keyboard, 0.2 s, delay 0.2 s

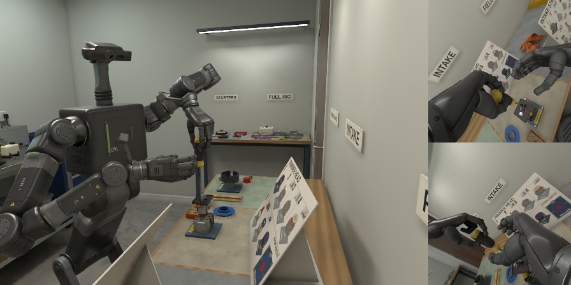R -105 240 928, 51 2 86, 86 -1 -51, 60, tips 15 9 124, 21 85 126, 4 84 125, -12 85 121, -28 87 109. L -59 215 987, 0 100 1, -65 -1 76, 22, tips 16 -28 124, 24 -65 125, 6 -66 125, -10 -40 63, -21 -40 57. Base. Camera 1420, -1 20 98, 100 3 0

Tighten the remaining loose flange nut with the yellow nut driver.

R> s1 L> e19 x15 thumb 0 6 3 index 1 -3 2 middle 0 -5 3 ring 0 0 -3 little 0 0 -2
